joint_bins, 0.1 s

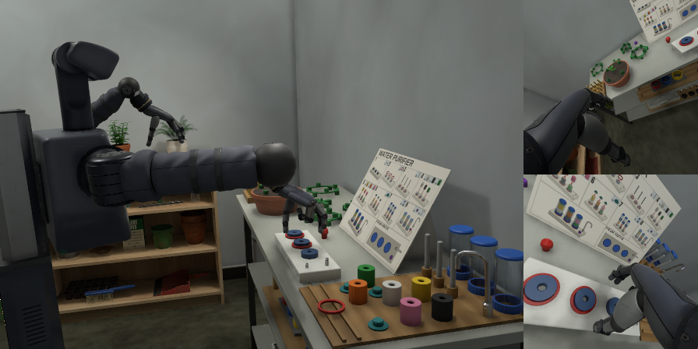R joints 94 37 -101 104 55 -92 105, 576 -193 94, -1 -3 -100, 79 -61 1, 82, tips 15 -2 124, 24 95 125, 6 95 125, -10 40 63, -22 39 55. L joints 90 89 -51 121 96 -89 23, 404 379 313, 0 0 -100, -98 18 0, 96, tips 15 12 123, 21 -106 124, 4 -106 125, -13 -107 122, -28 -104 102. Torso joints 601. Base. Camera -161 -1179 502, 51 83 -20, 84 -53 -5

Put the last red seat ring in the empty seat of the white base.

132 142 125 139 128 130 125 219 128 128 128 128 128 128 128 128 128 128 128 129 128 128 128 129 127 129 126 129 126 128 255 128 128 128 128 128 128 128 128 128 128 128 128 128 128 128 125 128 128 128
